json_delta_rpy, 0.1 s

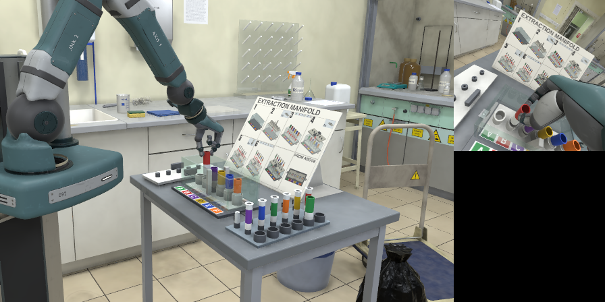R 208 498 131, -18 13 -97, 59 81 0, 8, tips 15 30 124, 16 61 125, 7 44 64. Base. Camera 827 -632 464, -43 87 -25, 89 45 3

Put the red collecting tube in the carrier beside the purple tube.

{"arm": {"position": {"x": -0.7, "y": 0.3, "z": -0.3}, "rotation": {"roll": -0.2, "pitch": -0.1, "yaw": 0.1}, "grip": 0.00}}
